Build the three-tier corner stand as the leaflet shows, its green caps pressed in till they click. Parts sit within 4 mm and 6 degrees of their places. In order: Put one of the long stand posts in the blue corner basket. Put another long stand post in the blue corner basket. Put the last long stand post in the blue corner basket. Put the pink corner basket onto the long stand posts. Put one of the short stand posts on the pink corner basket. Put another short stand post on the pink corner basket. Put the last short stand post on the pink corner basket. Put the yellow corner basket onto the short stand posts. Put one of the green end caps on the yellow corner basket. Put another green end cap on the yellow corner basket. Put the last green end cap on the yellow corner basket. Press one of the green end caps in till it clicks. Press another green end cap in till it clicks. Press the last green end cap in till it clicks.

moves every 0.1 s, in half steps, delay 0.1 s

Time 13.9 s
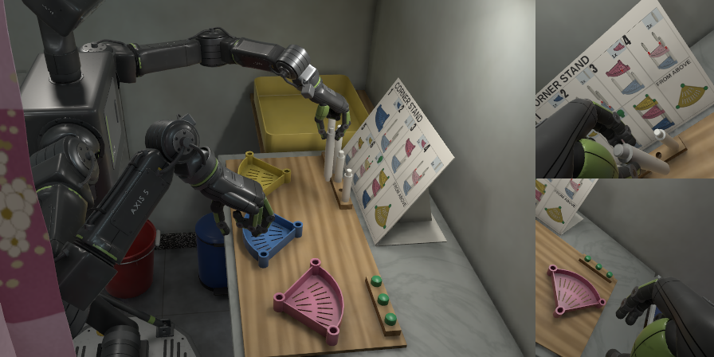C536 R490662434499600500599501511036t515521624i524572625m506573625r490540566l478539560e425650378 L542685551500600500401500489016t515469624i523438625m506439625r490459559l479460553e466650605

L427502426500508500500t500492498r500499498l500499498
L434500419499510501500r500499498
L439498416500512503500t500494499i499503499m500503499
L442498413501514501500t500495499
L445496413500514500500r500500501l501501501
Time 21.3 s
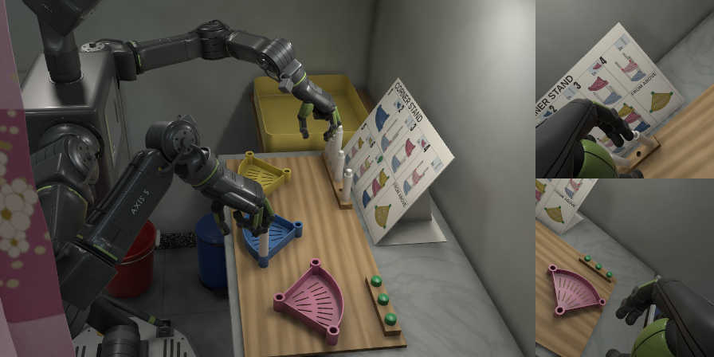C536 R490663434499600500599501511036t515521624i524572625m506573625r490540566l478539560e425650378 L535678542499600500400499501035t515478624i524428625m506428625r490460566l479461560e466644604

L542512595500490500500
L542510595499490499500
L541510594500492497500
L540512589501492499500
L535514580
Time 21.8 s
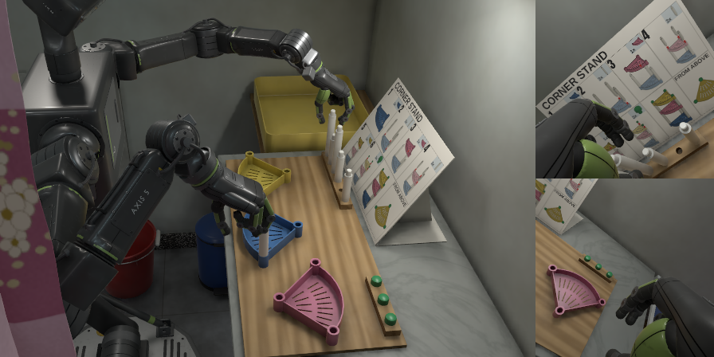C536 R490663434499600500599501511036t515521624i524572625m506573625r490540566l478539560e425650378 L547681568500600500400500492035t515478624i524428625m506428625r490460566l479461560e462646611

L527516561500496500500
L514518538
L505514515
hold
L499498501
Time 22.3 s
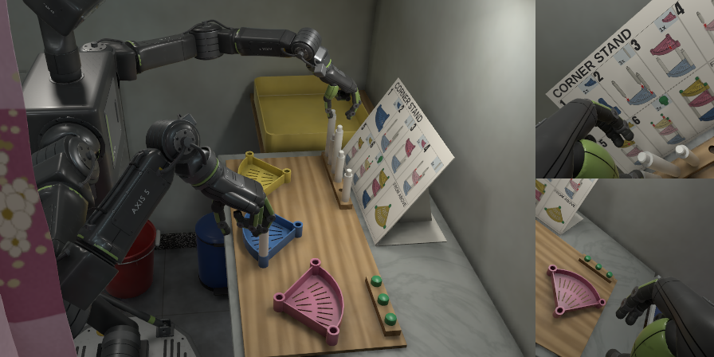C536 R490663434499600500599501511036t515521624i524572625m506573625r490540566l478539560e425650378 L553686581499600500401499489035t515478624i524428625m506428625r490460566l479461560e461648613

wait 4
L497498500
hold
L497498500
hold
hold
L497516500t500499500
L497536500t501495499i500503499m500502499r500500499l500500499
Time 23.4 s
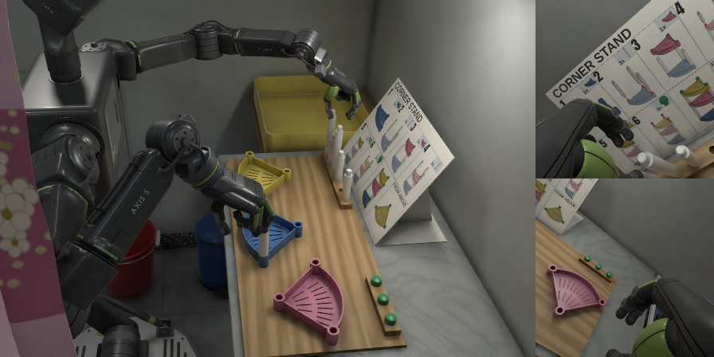C536 R490663434499600500599501511036t515521624i524572625m506573625r490540566l478539560e425650378 L554687581500600500401500489035t515478624i524428625m506428625r490460566l479461560e461648612

L497548500t500498500i500503500m500503500r499500500l501500500
L497550500t500496500i500502500m500502500r500500499
L497546500t500493499i500503500m500503500r500500497l500500498
L499536501t500501500i501500500m500501500r500500501l500500501
L497520503i500499500l500500501
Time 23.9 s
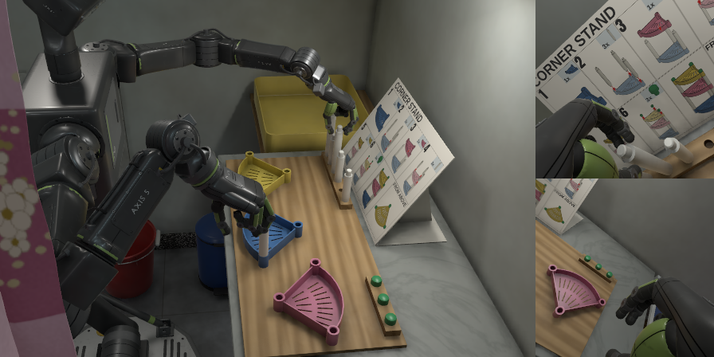C536 R490663434499600500599501511036t515521624i524572625m506573625r490540566l478539560e425650378 L553699581500600500401500489025t515471624i524432625m506431625r490460564l479461558e460654613

Lr500500502
hold
Lt500496500i500504500m500504500
Lt500495500
Li500504500m500505500
Lt500496500i500505500m500504500
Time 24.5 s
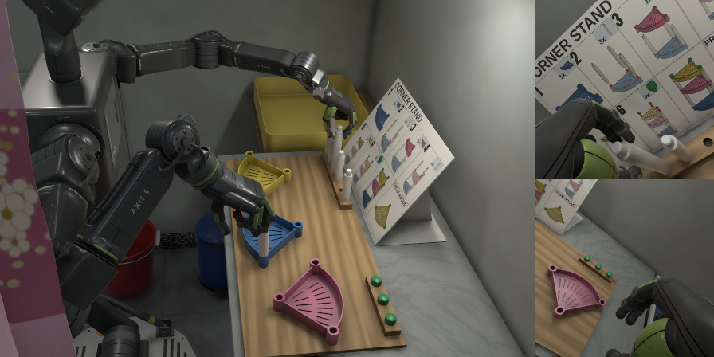C536 R490663434499600500599501511036t515521624i524572625m506573625r490540566l478539560e425650378 L553701581500600500401500489024t515472624i524434625m506434625r490460566l479461560e460655613

Lt500496500m500504500
Li500505500m500505500
Lt500500499i500501500m501500500
L497498500t500495499i499502499m500501499r500500499l500500499
Lt501490497i499503498m500503498r500500497l501500497
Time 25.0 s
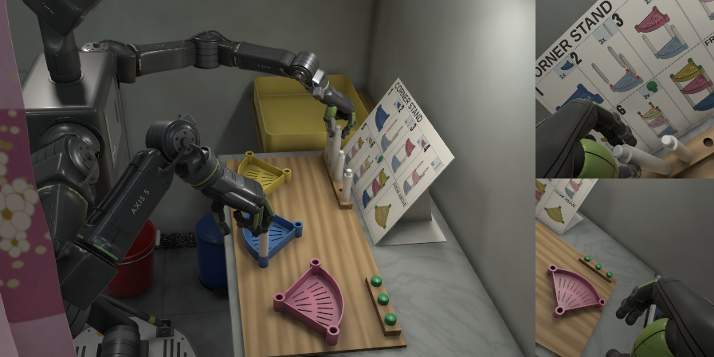C536 R490663434499600500599501511036t515521624i524572625m506573625r490540566l478539560e425650378 L553701581500600500401500489017t515471625i524438626m506439626r490460566l479461560e460655613

hold
Lt501492498i500504499r500500497l501500497
Lr500500497
Li499505499r500500497l500500498
Lr500500497l500500498
